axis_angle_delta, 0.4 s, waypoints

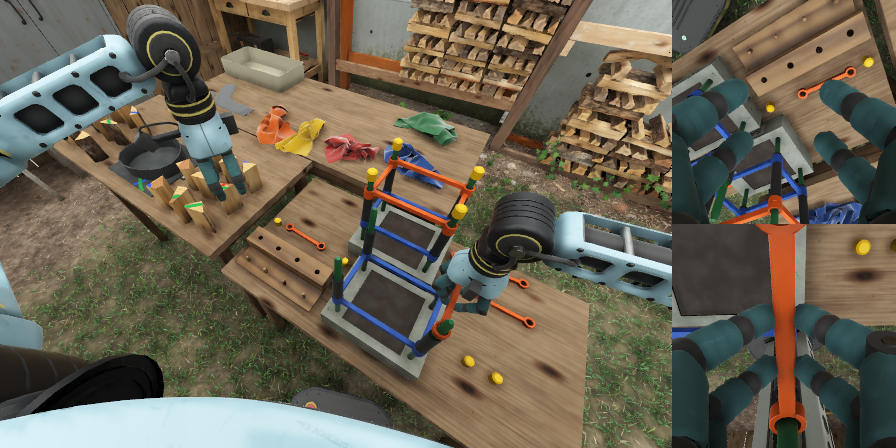R 360 -170 321, 0 0 -100, -38 -93 0, 7, tips 19 -11 130, 19 12 130, -19 13 131, -19 -10 131. L 433 288 463, 0 0 -100, 78 63 0, 40, tips 19 28 131, 19 -28 131, -19 -28 131, -19 28 131. Base. Camera 127 16 799, 59 12 -80, 20 -98 0

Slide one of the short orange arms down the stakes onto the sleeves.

right position: 0.0 0.0 -2.3; rotation: 0.31 -0.94 0.14 0.2; gripper: 0.0; thumb: 0.0 0.7 -0.3; index: 0.0 -1.2 -0.5; middle: 0.0 -1.3 -0.5; ring: 0.0 1.4 -0.6
left position: 0.0 0.0 0.0; thumb: 0.0 -0.1 0.0; index: 0.0 0.0 0.0; middle: 0.0 0.0 0.0; ring: 0.0 0.0 0.0
base: 0.0 0.0 0.0
